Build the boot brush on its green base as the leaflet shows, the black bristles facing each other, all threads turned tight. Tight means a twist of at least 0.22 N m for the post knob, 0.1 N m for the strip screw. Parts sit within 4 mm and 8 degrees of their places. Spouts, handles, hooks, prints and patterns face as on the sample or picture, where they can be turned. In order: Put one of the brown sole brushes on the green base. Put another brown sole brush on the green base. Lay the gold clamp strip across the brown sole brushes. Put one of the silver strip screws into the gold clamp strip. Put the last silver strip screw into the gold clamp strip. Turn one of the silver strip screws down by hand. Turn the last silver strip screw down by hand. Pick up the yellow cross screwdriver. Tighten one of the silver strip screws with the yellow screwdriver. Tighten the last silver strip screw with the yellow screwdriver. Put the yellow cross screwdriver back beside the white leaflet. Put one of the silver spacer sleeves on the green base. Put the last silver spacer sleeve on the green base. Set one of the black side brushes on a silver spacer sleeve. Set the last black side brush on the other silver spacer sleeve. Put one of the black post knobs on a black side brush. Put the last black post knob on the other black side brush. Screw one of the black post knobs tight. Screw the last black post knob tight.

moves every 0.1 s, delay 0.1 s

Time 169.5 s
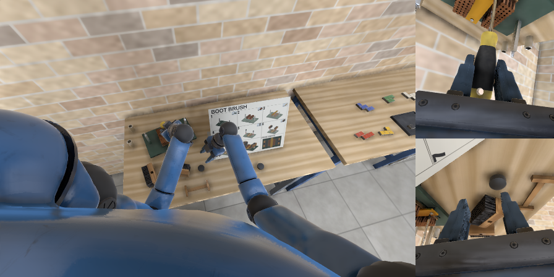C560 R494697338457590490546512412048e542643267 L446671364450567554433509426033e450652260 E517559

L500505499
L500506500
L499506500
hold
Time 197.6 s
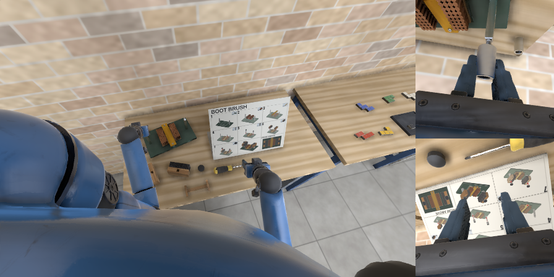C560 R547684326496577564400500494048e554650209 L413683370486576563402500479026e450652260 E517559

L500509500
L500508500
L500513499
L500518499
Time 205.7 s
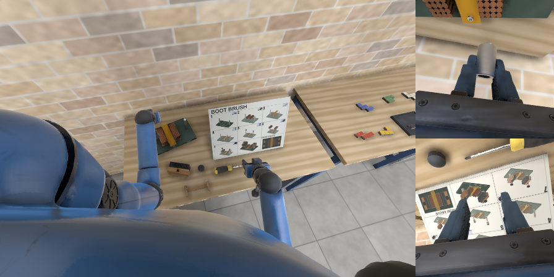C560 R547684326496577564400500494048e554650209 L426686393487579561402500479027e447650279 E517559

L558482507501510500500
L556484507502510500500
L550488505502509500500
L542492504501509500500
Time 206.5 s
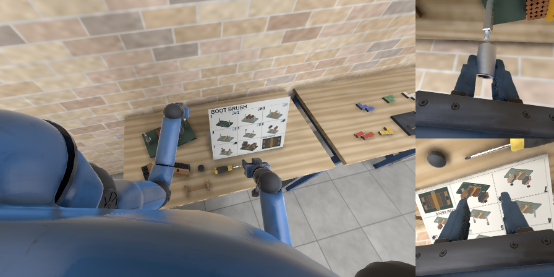C560 R547684326496577564400500494048e554650209 L465678396503577564400500505027e452650281 E517559

hold
hold
L501502500
L501506501
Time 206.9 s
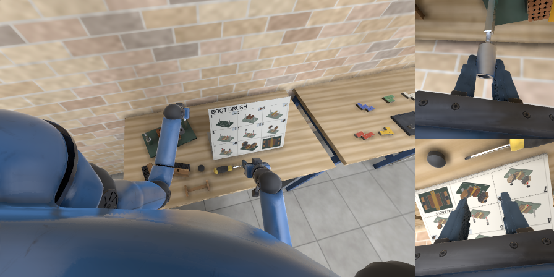C560 R547684326496577564400500494048e554650209 L465679396504576564400501505027e453650281 E517559

L501507500
L500507500
L500508500
L500509499
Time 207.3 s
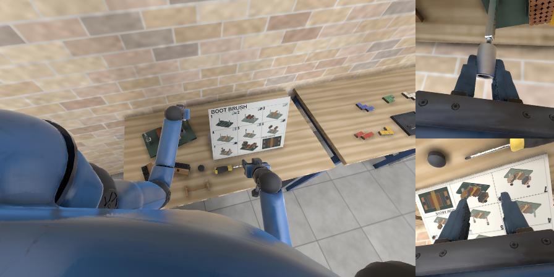C560 R547684326496577564400500494048e554650209 L465682397504576564400501505027e452650281 E517559

L500509499
L500509500
L500513499
L500518499
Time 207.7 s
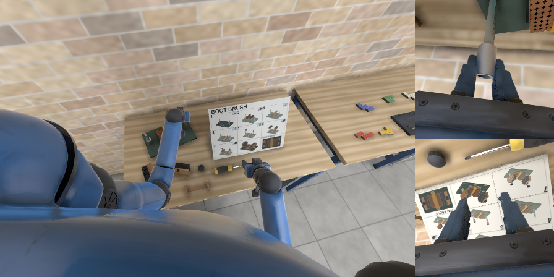C560 R547684326496577564400500494048e554650209 L465687397504576564400501505027e452650280 E517559

L500523500
L500526500
L500527500
L500526499
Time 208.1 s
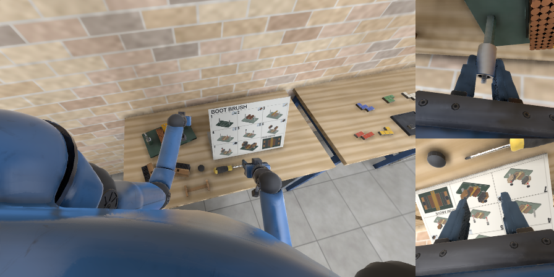C560 R547684326496577564400500494048e554650209 L465696397504577564400501505027e452650280 E517559

L500521499
L500516499
L500511500
L500508500
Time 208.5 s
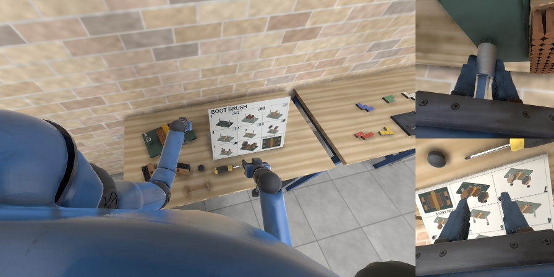C560 R547684326496577564400500494048e554650209 L465707397504576564400501505027e452650280 E517559

hold
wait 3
L500500499500500500519
hold
hold
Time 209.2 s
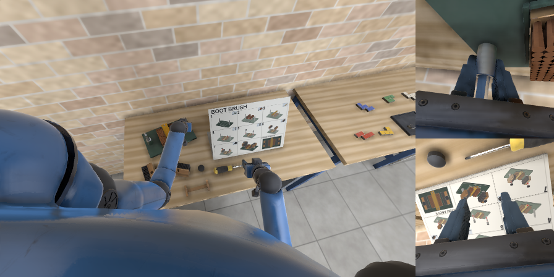C560 R547684326496577564400500494048e554650209 L465708396504577564400501505027e452650281 E517559

hold
hold
hold
hold
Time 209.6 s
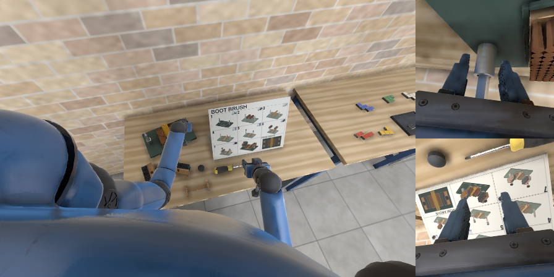C560 R547684326496577564400500494048e554650209 L465708396504576564400501505046e452650281 E517559

hold
L500492498
L499484495
L499476492
L500468491
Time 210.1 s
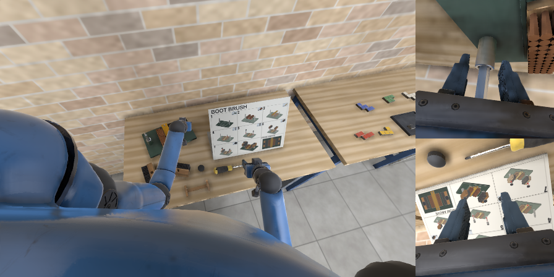C560 R547684326496577564400500494048e554650209 L465702394504576564400501505046e452650278 E517559

L500460494
L500454498
L500456501
L500463502
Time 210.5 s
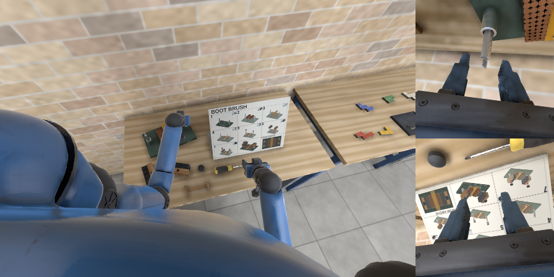C560 R547684326496577564400500494048e554650210 L465685393504576564400501505046e452651276 E517559

L500474503
L500484502
L500493501
L500498500
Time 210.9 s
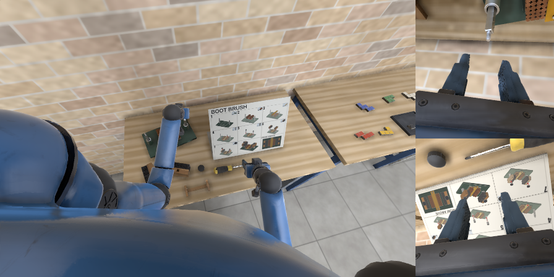C560 R547684326496577564400500494048e554650209 L465675394504577564400501505046e452650279 E517559

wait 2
B500500501
B497503510
B491509526
B485515542
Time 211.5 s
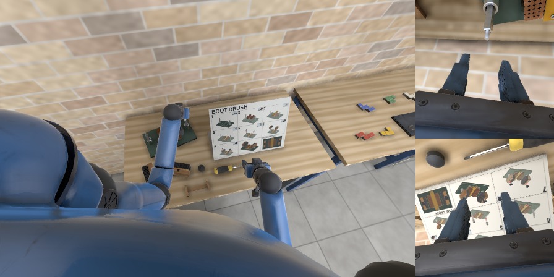C560 R546684326496577564400500494048e552650209 L464675393503577564400500505046e449650277 E517559

B481519554
B479521560
B480520560
B482517554
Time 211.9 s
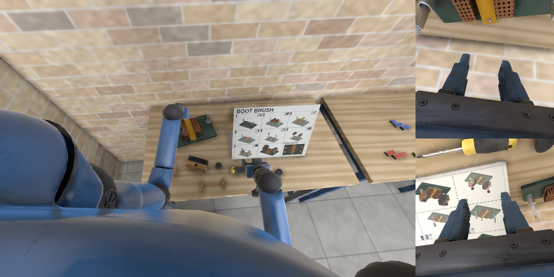C560 R548684326496577564400500494048e554650210 L465675393504577564400501505046e451650277 E517559

B486513542
B492508526
B498503511
B502505513
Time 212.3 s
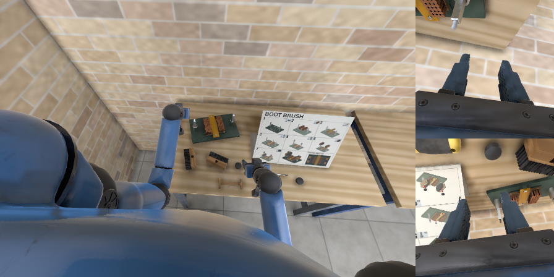C559 R548684326497577564400500494048e555650210 L465675394504576564400501505046e453650280 E517559

B505513528
L498501502500500500500 B506522546
B507527556
B507529561
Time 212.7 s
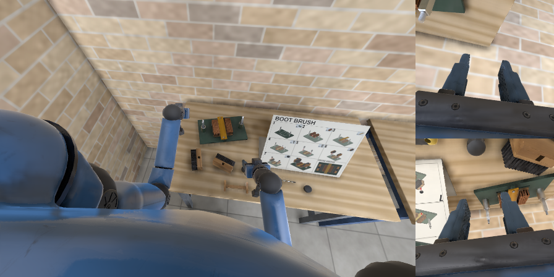C559 R546684326496577564400499494048e550650212 L464675394503576565400500505046e447650279 E517559

B507528560
B506524553
B504517539
B502509522
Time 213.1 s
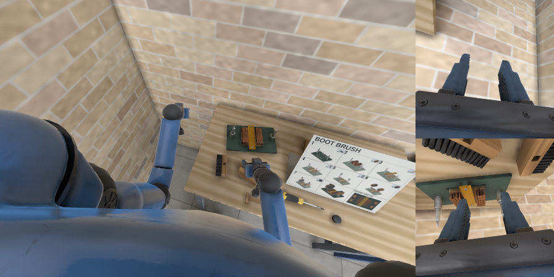C560 R548684325497577564400501494048e556650209 L466676393504577564400501505046e453650278 E517559

hold
hold
hold
hold
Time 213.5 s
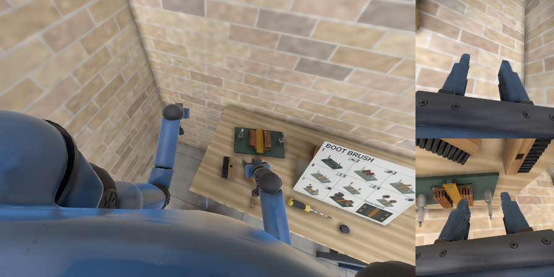C560 R547684326496577564400500494048e554650210 L465675394504576565400501505046e452650279 E517559

hold
hold
hold
hold
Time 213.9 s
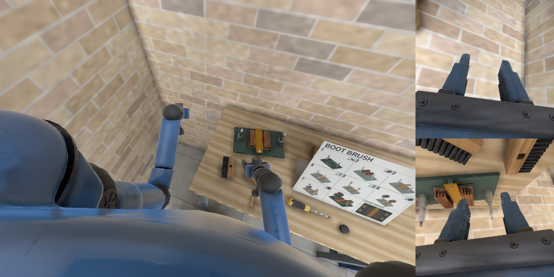C560 R547684326496577564400500494048e554650209 L465675393504576564400501505046e453650279 E517559

hold
E499500
E483498
E455495
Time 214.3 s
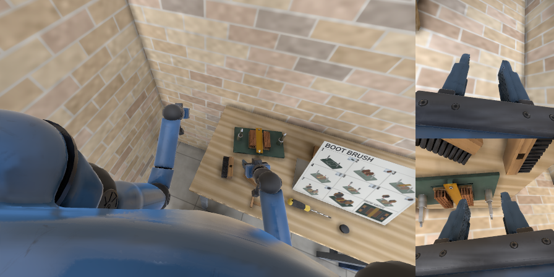C560 R547684326496577564400500494048e554650210 L464675393503576565400501505046e452650279 E516559

E425491
E408489
E412489
E437492
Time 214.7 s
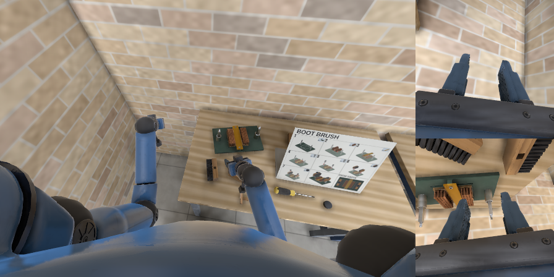C557 R515685336477577559407500463048e559651227 L416676375483576562404501474046e440651262 E499557

hold
hold
hold
hold
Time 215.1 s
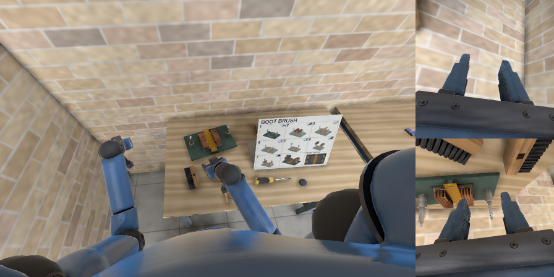C556 R498685337467577555414500449048e558651237 L394676359473576559409501458046e436651252 E489556

hold
hold
R495503494499502500532
R487507487498505499500
R477512477498508499500
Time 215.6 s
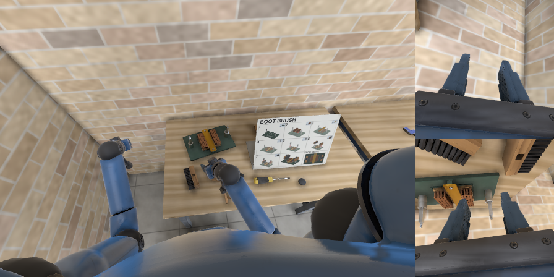C556 R497686336468577555414500449048e559651237 L393676359473576559409501458046e436651251 E489556

R469517471497509499500
R468521472497509499500
R471522479498509499500
R480519489498506500500
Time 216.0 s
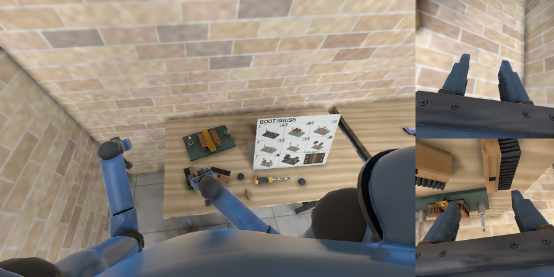C556 R485693325477580556408500461080e561652244 L393676359473576559409501458046e436651252 E489556

R489513498499503500500
R496507500
hold
hold
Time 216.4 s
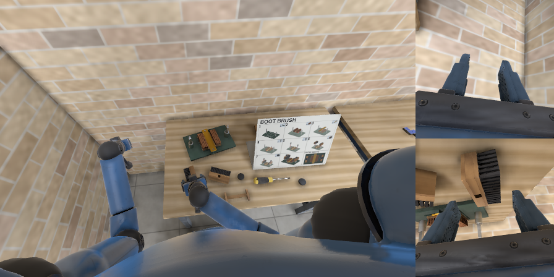C556 R479699322481581556406500467080e559652248 L394676359473576559409501458046e436651251 E489556

hold
R499505505499500500500
R497512509
R495517512
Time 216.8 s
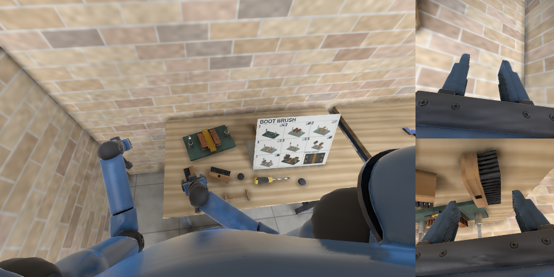C556 R478701324481581555406500467080e557653249 L393676359473576559409501458046e436651252 E489556

R495520514
R495518514
R496516511
R497512508
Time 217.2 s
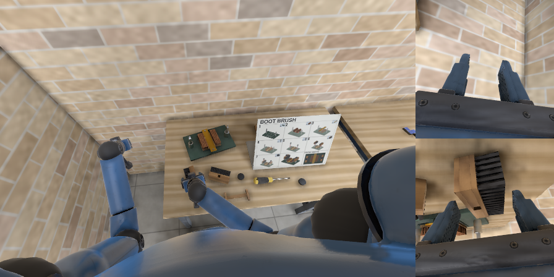C556 R476709330481581555406500467080e552653251 L393676359473576559409501458046e436651251 E489556

R498508505
hold
hold
R500500500500500500460
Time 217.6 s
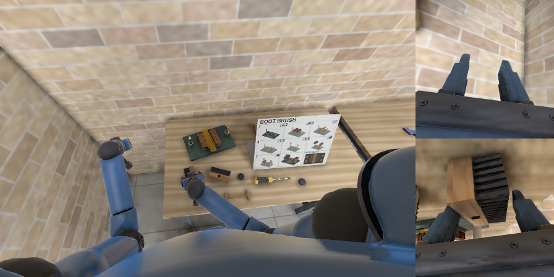C556 R476712332481581555406500467080e551653252 L393676359473576559409501458046e436651251 E489556

R500500500500500500460
R500499500500500500460
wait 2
R500500500500500500460
R500500500500500500490
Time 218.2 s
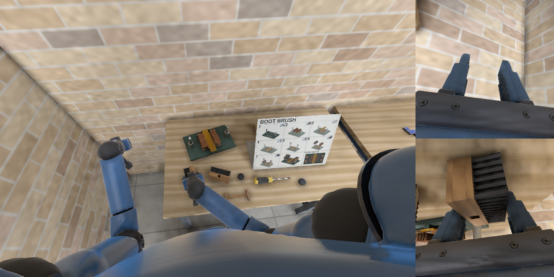C556 R476712332481581555406500467060e550653252 L393676359473576559409501458046e436651251 E489556

R500500500500500500490
R500500500500500500490
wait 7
R500501500
hold
hold
R500493500
R501484501
R504474506
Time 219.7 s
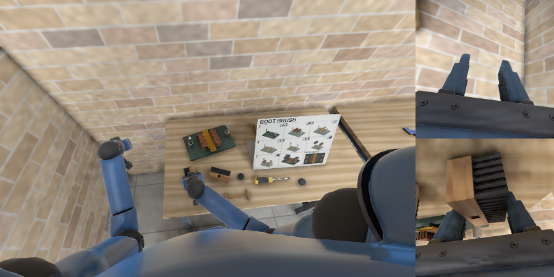C556 R476709332481581555406500467059e551653252 L393676359473576559409501458046e436651251 E489556

R508468513
R516467524
R523468534
R527470540
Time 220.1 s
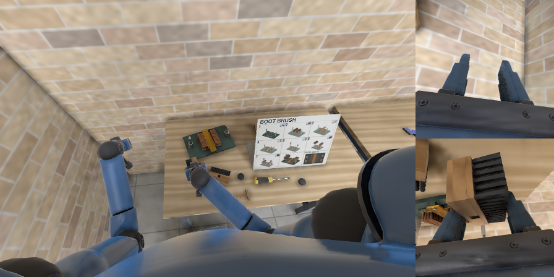C556 R482695342480581555406500467059e549653253 L393676359473576559409501458046e436651252 E489556

R529474542
R529477542
R529478543500500500500
R530479544
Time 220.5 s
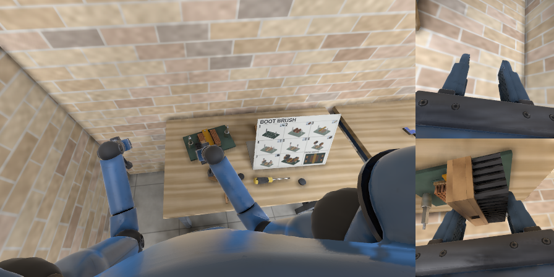C556 R495684361480581555406499466059e545653260 L393676359473576559409501458046e436651251 E489556

R531481544
R531484544
R531486545
R531489545
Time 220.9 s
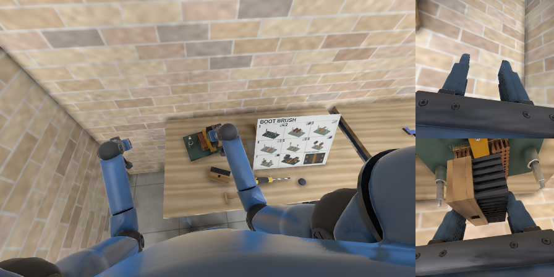C556 R509677381480581555406499466059e542651275 L393676359473576559409501458046e436651251 E489556

R530492543
R526498537501499500500
R521504530
R513508519
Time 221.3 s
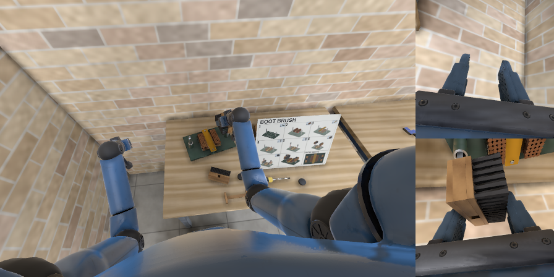C556 R521676398479581555406499465059e544646288 L393676359473576559409501458046e436651251 E489556

R506509508
R502506501
R500501499
hold
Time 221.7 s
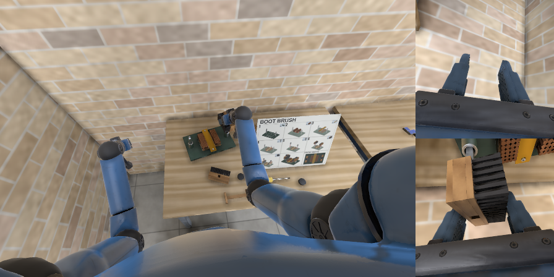C556 R523679400480581555406500466059e544646290 L393676359473576559409501458046e436651251 E489556

hold
R500503499
R499507499499500499500
R499508499
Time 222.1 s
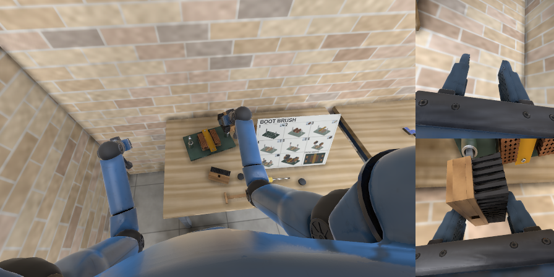C556 R522681400480581554406500466059e544646290 L393676359473576559409501458046e436651251 E489556

R500507500500500500500
R500508500
R500508500
R500507499
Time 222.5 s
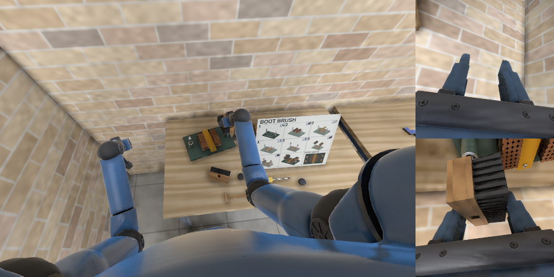C556 R522685400480582554406500466059e544646290 L393676359473576559409501458046e436651251 E489556

R500505499
R500502500
R500500500
hold
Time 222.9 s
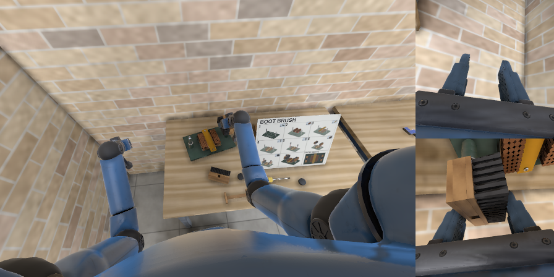C556 R522686400480582554406500466059e544646289 L393676359473576559409501458046e436651251 E489556

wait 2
R500505499
R500510499
R500514500
R500517500
R500516500
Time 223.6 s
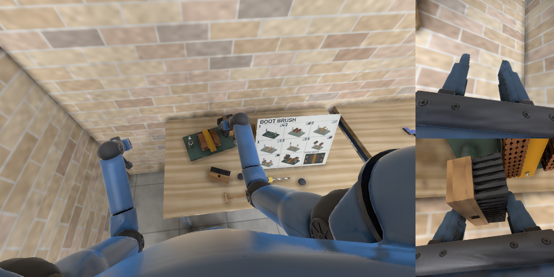C556 R522690400480582554406500466059e544646289 L393676359473576559409501458046e436651251 E489556

R500513499
R500509499
R500507500
R500503500
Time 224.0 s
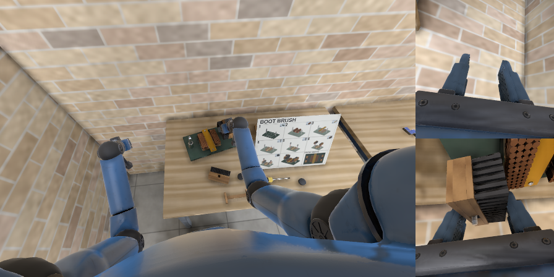C556 R522697400480582554406500466059e544646289 L393676359473576559409501458046e436651251 E489556

hold
hold
R500500500500500500511
hold
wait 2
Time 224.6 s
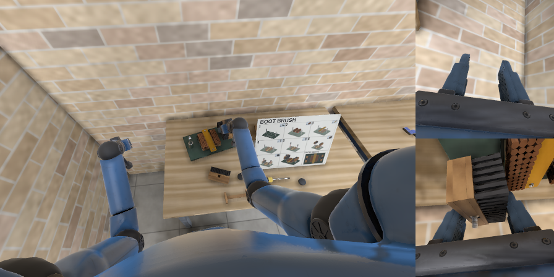C556 R522697400480581555406500466065e544646289 L393676359473576559409501458046e436651251 E489556

R500500500
hold
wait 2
R501491497
R502483494500500500510
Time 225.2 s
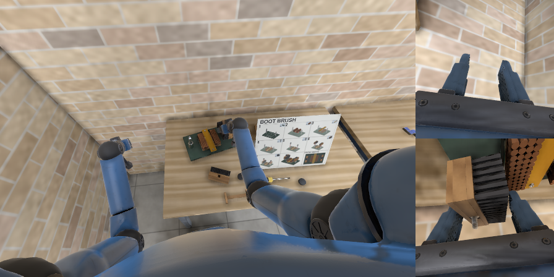C556 R522697400480581554406500466070e544646288 L393676359473576559409501458046e436651251 E489556

R503479493
R503478491499498500500
R503479481498493499500
R503481470498488498500
